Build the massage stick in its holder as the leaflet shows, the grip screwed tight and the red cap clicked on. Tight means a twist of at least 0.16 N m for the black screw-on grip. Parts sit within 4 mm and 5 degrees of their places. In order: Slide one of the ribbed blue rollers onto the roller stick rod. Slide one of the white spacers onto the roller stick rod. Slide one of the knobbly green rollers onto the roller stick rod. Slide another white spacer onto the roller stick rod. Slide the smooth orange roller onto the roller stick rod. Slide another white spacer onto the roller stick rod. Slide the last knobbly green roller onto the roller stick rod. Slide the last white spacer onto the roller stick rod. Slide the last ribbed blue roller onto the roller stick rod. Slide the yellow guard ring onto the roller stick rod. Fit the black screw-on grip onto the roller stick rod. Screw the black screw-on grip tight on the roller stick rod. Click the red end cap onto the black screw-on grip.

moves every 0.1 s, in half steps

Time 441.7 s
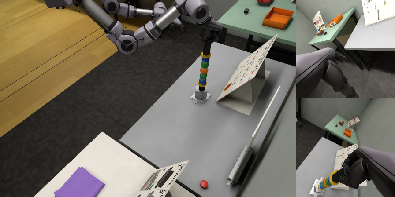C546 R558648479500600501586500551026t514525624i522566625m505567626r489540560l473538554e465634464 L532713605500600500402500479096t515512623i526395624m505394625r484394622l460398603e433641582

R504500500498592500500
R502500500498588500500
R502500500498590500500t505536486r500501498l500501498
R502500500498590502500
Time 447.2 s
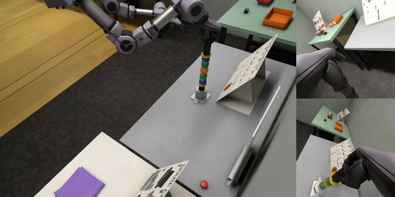C546 R558648479500600501594499533026t508525624i522564625m505568625r489540559l473538554e463636468 L531713605500600500402500479096t515512623i526395624m505394625r484394622l460398603e433641582

R500500498500528500500t512536486i499485495m500479491r500501497l500501498
Rt515536486l500501498
hold
Ri499485494r500501499
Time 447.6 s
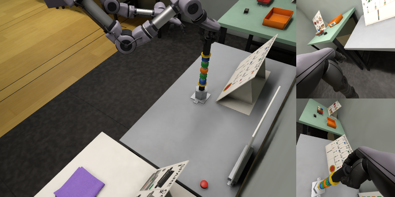C546 R558648479501600501598499522025t510526624i522564625m505566625r488541557l472539552e463637471 L532713605500600500402500479096t515512623i526395624m505394625r484394622l460398603e433641582

hold
hold
R500500500t514536485i499484494l500501499
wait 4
R500498502t507519495i499491497m500491496
R500496502t499500500i500499500m500499500
Rt500499500i500501500m500501500
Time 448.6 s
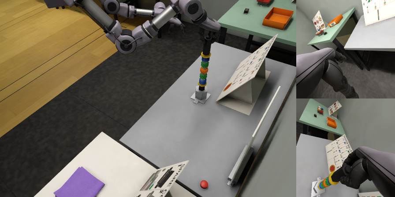C546 R558648479500600501597500522027t510524624i522566625m505567626r488542556l472540551e463636471 L532713605500600500402500479096t515512623i526395624m505394625r484394622l460398603e433641582

R500494502
R500474500t501500500i500501500m500501500
R500452496500502500500t501500500i500501500
R497442476500506500500t501496500i500505500m500504500
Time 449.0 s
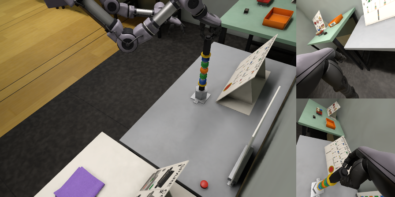C546 R558641478501600501598499521030t511523624i522568625m505569626r488542556l472540551e465635471 L532713605500600500402500479096t515512623i526395624m505394625r484394622l460398603e433641582

R493448448500514502500t503493500i501509500m500508499r500498505l500499504
R487470411500522502500t503491500i501511500m500510499r500498506
R484492385500528500500t503493500i501509500m500508500r500498508l500499504
R481504371500530500500i500504500l500499504
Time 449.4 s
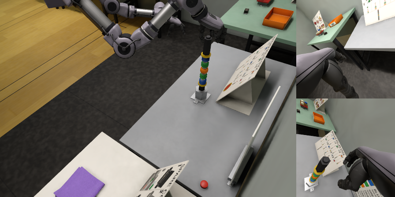C546 R555636458500600501600500503050t514514624i523579625m505579625r489540563l473539555e464632455 L532713605500600500402500479096t515512623i526395624m505394625r484394622l460398603e433641582

R482506375500530500500r500500504l500499504
R483504371500532500500l500499504
R482504373500532500500
R482504375500532500500l500499501
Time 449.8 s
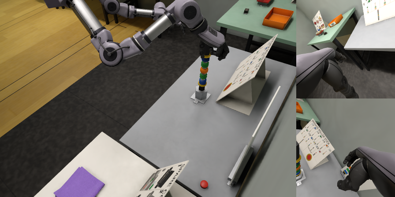C546 R551637430500600501598500480051t514513624i523580625m505580626r489540566l473538559e455625431 L532713605500600500402500479096t515512623i526395624m505394625r484394622l460398603e433641582

R482504373498532500500
R482504373498530500500
R482504373500530500500
R483504371500532500500
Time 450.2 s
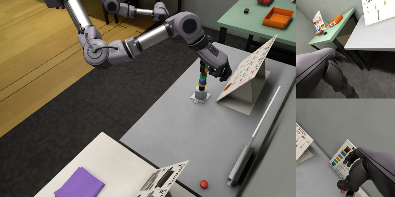C546 R547638402500600501591500458051t514513624i523580625m505580626r489540566l473537559e446613415 L532713605500600500402500479096t515512623i526395624m505394625r484394622l460398603e433641582

R482504375498532498500
R482504377498532498500
R482504373500532500500
R484502373500530500500
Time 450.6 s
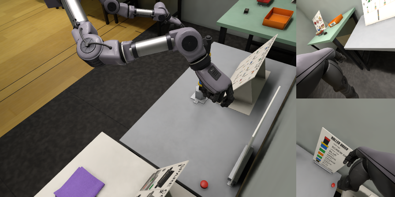C546 R544638375500600501578501437051t514513624i523580625m505580626r489540566l473537559e444604408 L532713605500600500402500479096t515512623i526395624m505394625r484394622l460398603e433641582

R484502375498530500500
R484504381498530500500
R487504395498526500500
R490504423496520500500
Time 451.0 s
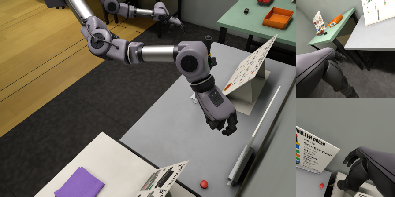C546 R540639350501600501563501423051t514513624i523580625m505580626r489540566l473537559e454601412 L532713605500600500402500479096t515512623i526395624m505394625r484394622l460398603e433641582

R495504450496514502500
R497504476
R502502494498502500500
hold
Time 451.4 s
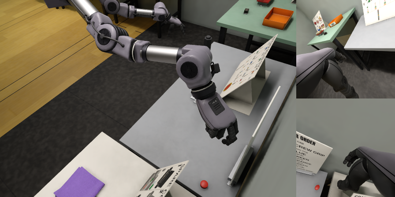C546 R539639345501600500559500420051t514513624i523580625m505580626r489540566l473537559e461599415 L532713605500600500402500479096t515512623i526395624m505394625r484394622l460398603e433641582

hold
hold
hold
hold
R502500502
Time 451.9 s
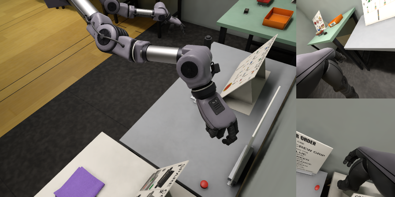C546 R540639345501600500560499420051t514513624i523580625m505580626r489540566l473537559e461599415 L532713605500600500402500479096t515512623i526395624m505394625r484394622l460398603e433641582

hold
hold
hold
R500502500 L500502500
R500506500e502506500 L500506500e500506500
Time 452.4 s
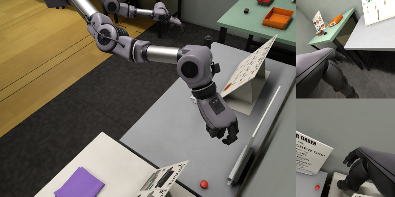C546 R540640345501600500560500420051t514513624i523580625m505580626r489540566l473537559e461599416 L532713605500600500402500479096t515512623i526395624m505394625r484394622l460398603e433641582

R500512500e502514500 L500512500e500514500
R500520500e500520500 L500520500e500522500
R500526500e500528500 L500526500e500528500
R500534500e500534500 L500532500e500534500
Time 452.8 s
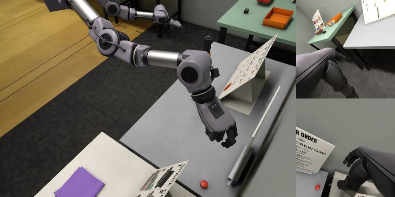C546 R540645345501600500560500420051t514513624i523580625m505580626r489540566l473537559e461603416 L532718605500600500402500479096t515512623i526395624m505394625r484394622l460398603e433645582

R500540500e500538500 L500540500e500538500
R500546500e500542502 L500546500e502540502
R500550500e502544502 L500550500e504540502
R500546500e500542502 L500546500e502540502
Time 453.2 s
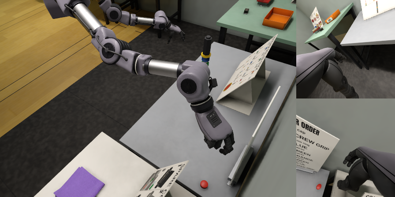C546 R540655345501600500560500420051t514513624i523580625m505580626r489540566l473537559e461612416 L532729605500600500402500480096t515512623i526395624m505394625r484394622l460398603e434654582

R500542500e500540500 L500542500e500540500
R500540500e500540500 L500540500e500540500
R500540500e500540500 L500540500e500540500
R500540500e500540500 L500540502e500540500
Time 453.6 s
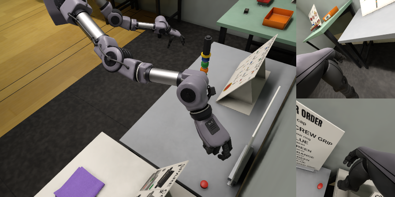C546 R540664345501600500560499420051t514513624i523580625m505580626r489540566l473537559e461621416 L532738605500600500402500479096t515512623i526395624m505394625r484394622l460398603e434662582

R500540500e500540500 L500540500e500542500
R498540500e500540500 L500540500e500540500
R500538500e500540500 L500540500e500540500
R500538500e500538500 L500538500e498542500
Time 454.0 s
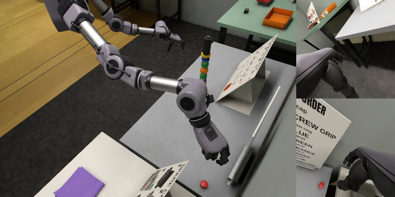C546 R540672345501600500560500420051t514513624i523580625m505580626r489540566l473537559e461630416 L532746605500600500402500479096t515512623i526395624m505394625r484394622l460398603e434671583

R500540500e500540500 L500540500e500542500
R500540500e500540500 L500542500e500542500
R500540500e500540500 L500540500e500542500
R500542500e500542500 L500542500e500542500
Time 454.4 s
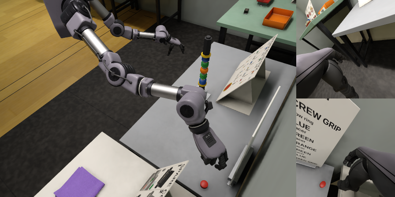C546 R540681345501600500560500420051t514513624i523580625m505580626r489540566l473537559e461639416 L532755605500600500402500479096t515512623i526395624m505394625r484394622l460398603e434680583

R500542500e500542500 L500542500e500542500
R500542500e500542500 L500540500e500542500
R500540500e500540500 L500538500e500542500
R500538500e500538500 L500538500e500540500
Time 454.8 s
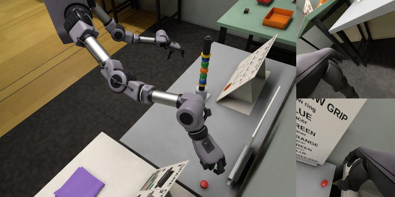C546 R540690345501600500560500420051t514513624i523580625m505580626r489540566l473537559e461648416 L532764605500600500402500479096t515512623i526395624m505394625r484394622l460398603e434689582

R500538500e500538500 L500540500e500540500
R500542500e500540500 L500542500e500540500
R500542500e500540500 L500542500e500542500
R500542500e500540500 L500542500e500540500
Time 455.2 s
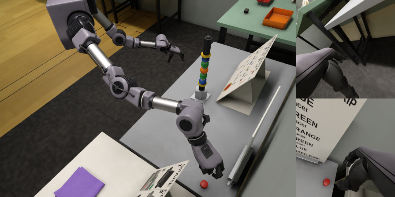C546 R540699345501600500560500420051t514513624i523580625m505580626r489540566l473537559e461657416 L532773605500600500402500479096t515512623i526395624m505394625r484394622l460398603e434698583

R500540500e500540500 L500540500e500540500
R500538500e500540500 L500538500e500542500
R500540500e500540500 L500538500e498542500
R500540500e500540500 L500540500e500540500
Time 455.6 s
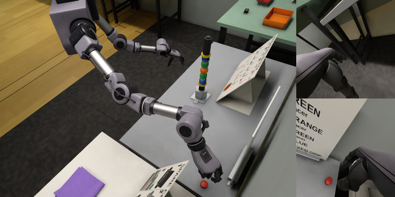C546 R540708345501600500560500420051t514513624i523580625m505580626r489540566l473537559e461666416 L532782605500600500402500479096t515512623i526395624m505394625r484394622l460398603e434707582

R500540500e500540500 L500540500e500540500
R500540500e500540500 L500540500e500542500
R500542500e500540500 L500542500e500542500
R500542500e500540500 L500542500e500540500
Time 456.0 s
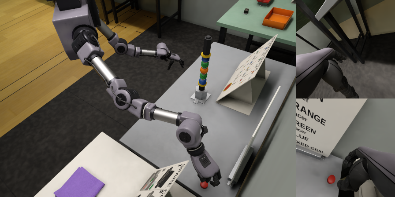C546 R540717345501600500560500420051t514513624i523580625m505580626r489540566l473537559e461674416 L532791605500600500402500479096t515512623i526395624m505394625r484394622l460398603e434716582

R500540500e500540500 L500540500e500540500
R500540500e500540500 L500540500e500542500
R500540500e500540500 L500540500e500542500
R498538500e500538500 L500538500e500540500
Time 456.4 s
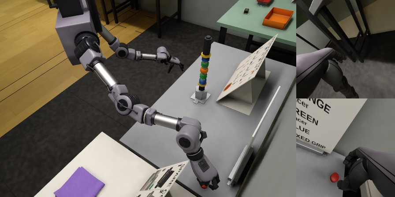C546 R540726345501600500560500420051t514513624i523580625m505580626r489540566l473537559e461683416 L532799605500600500402500479096t515512623i526395624m505394625r484394622l460398603e434724582

R500536500e500538500 L500536500e498540500
R500532500e500538498 L500532500e498542498
R500524500e500534498 L500526500e496540498
R500518500e500524498 L500518500e498526498
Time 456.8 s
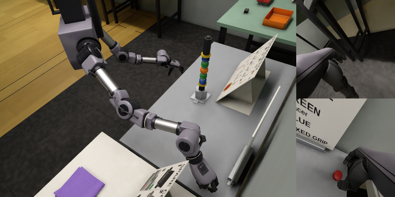C546 R540732345501600500560500420051t514513624i523580625m505580626r489540566l473537559e461691416 L532806605500600500402500479096t515512623i526395624m505394625r484394622l460398603e433733582

R500512500e500512500 L500512498e500512500
hold
hold
hold
hold
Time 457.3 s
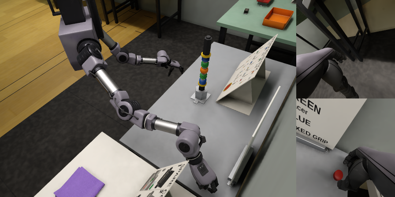C546 R540733345501600500560500420051t514513624i523580625m505580626r489540566l473537559e461693416 L532807605500600500402500479096t515512623i526395624m505394625r484394622l460398603e433735582

R502510502t501504500i500497500m500496500
R502518504t501505500i500495500m500495500
R502524504m500495500
R502526502t500504500i500495500m500494500
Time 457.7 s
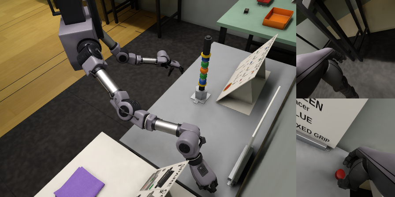C546 R540736346501600500560500420043t515517624i523576625m505575626r489540566l473537559e461694416 L532807605500600500402500479096t515512623i526395624m505394625r484394622l460398603e433735582

R502524500t500504500i500495500m500494500
R502518500i500495500m500494500
R500514500t500504500i500495500m500494500
R500508500t500504500i500496500m500494500
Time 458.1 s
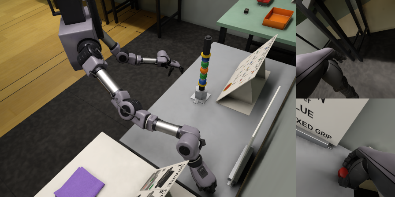C546 R541740346501600500560500420033t515521624i523570625m505568626r489540566l473537559e462695418 L532807605500600500402500479096t515512623i526395624m505394625r484394622l460398603e433735582

Rt500504500i500496500m500494500
Rt500499500i500495500m500499499
Rm500500499
Ri500495500
